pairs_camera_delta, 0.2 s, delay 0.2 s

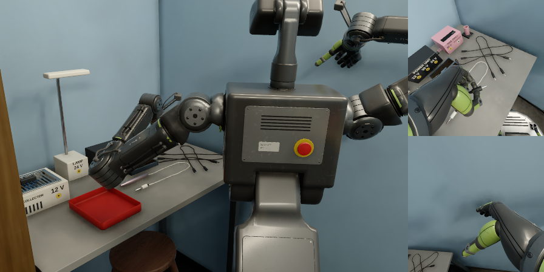R 420 -252 1124, -44 41 80, 79 -25 56, 96, tips 15 -12 123, 21 106 124, 4 106 125, -13 107 122, -28 104 102. L -114 42 1302, 45 87 20, 29 6 -95, 0, tips 18 -36 106, 19 -56 108, 6 -46 63, -10 -43 55, -22 -42 50. Base. Camera 624, 2 -94 -33

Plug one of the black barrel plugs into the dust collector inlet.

R: position x=+0 y=+0 z=-1 | L: position x=-45 y=+4 z=-44 rotation rx=-3.5 ry=-15.6 rz=-7.3 grip=+1 thumb thumb_x=+3 thumb_y=-23 thumb_z=-16 index index_x=+5 index_y=+21 index_z=-16 middle middle_x=+0 middle_y=+0 middle_z=+0 ring ring_x=+0 ring_y=+0 ring_z=+0 little little_x=+0 little_y=+0 little_z=+0 | base forward=+0 left=+0 turn_left=+0.0
